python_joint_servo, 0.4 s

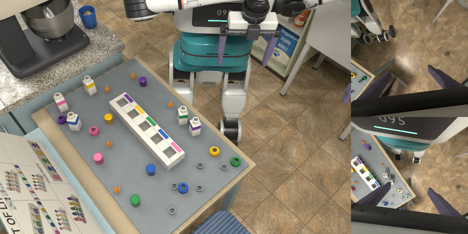R joints 121 4 -81 95 -58 97 -84, 300 54 323, 0 0 -100, 0 100 0, 128. L joints -15 115 24 99 115 -93 18, 393 443 264, 0 0 -100, 0 100 0, 128. Torso joints 327. Base. Camera 1004 -142 1019, -57 -1 -82, -2 100 1
right.servo_j([2.118, 0.069, -1.415, 1.664, -1.005, 1.689, -1.468])
right.gripper.move(0.128)
left.servo_j([-0.266, 2.000, 0.420, 1.731, 2.000, -1.622, 0.319])
left.gripper.move(0.128)
torso.move(0.327)
base.move(0.000, 0.000, 0.000)

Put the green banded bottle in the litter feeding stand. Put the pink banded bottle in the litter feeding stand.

right.servo_j([2.117, 0.069, -1.416, 1.663, -1.005, 1.690, -1.469])
left.servo_j([-0.268, 2.001, 0.421, 1.729, 2.000, -1.622, 0.319])
base.move(0.015, 0.000, 0.000)
